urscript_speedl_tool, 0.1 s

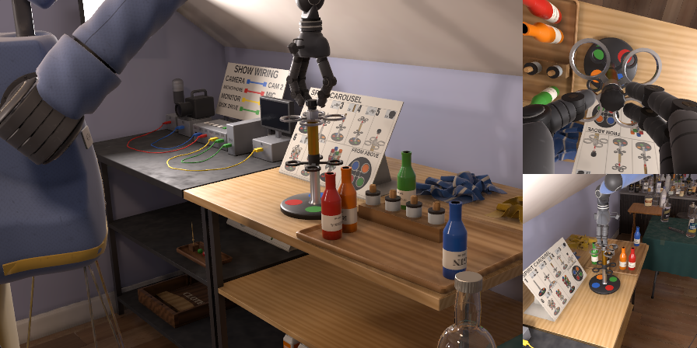R 119 350 1947, -1 100 -1, -69 0 73, 37, tips 0 -30 177, 15 29 178, -15 29 178. Base. Camera 663, -2 27 96, 100 6 0

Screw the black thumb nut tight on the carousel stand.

speedl(in_tool([-0.005, -0.003, 0.003, 0.01, 0.03, -2.12]), a=5)
rq_move(193)
set_thumb([0.000, 0.000, 0.000])
set_index([0.000, 0.000, 0.000])
set_middle([0.000, 0.000, 0.000])
set_base([0.000, 0.000, 0.00])
